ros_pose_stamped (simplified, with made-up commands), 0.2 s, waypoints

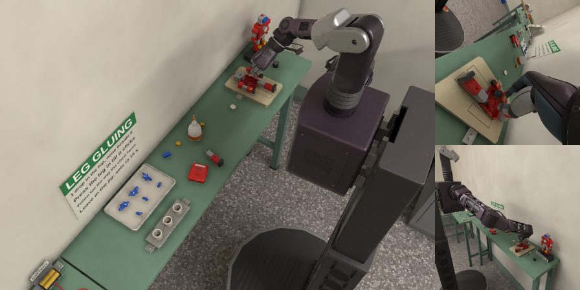R 413 -435 71, 40 -4 -92, 10 99 0, 5, tips 14 27 105, 14 50 105, 5 38 53, -9 36 47, -18 35 43. Base. Camera -17 644 1228, 28 -51 -81, -87 -48 0
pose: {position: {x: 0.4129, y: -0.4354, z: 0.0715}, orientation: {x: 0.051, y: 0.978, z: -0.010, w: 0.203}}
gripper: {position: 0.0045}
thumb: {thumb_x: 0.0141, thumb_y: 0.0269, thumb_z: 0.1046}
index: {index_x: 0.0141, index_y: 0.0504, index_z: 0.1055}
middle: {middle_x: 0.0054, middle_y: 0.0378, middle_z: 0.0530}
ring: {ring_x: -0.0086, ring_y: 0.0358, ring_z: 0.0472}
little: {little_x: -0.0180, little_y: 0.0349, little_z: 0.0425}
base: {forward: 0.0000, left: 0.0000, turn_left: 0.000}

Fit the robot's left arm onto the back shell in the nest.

pose: {position: {x: 0.4128, y: -0.4588, z: 0.0552}, orientation: {x: 0.021, y: 0.971, z: -0.008, w: 0.236}}
gripper: {position: 0.0000}
thumb: {thumb_x: 0.0159, thumb_y: 0.0401, thumb_z: 0.1005}
index: {index_x: 0.0154, index_y: 0.0380, index_z: 0.1015}
middle: {middle_x: 0.0054, middle_y: 0.0378, middle_z: 0.0529}
ring: {ring_x: -0.0088, ring_y: 0.0361, ring_z: 0.0471}
little: {little_x: -0.0177, little_y: 0.0350, little_z: 0.0424}
base: {forward: 0.0000, left: 0.0001, turn_left: 0.000}
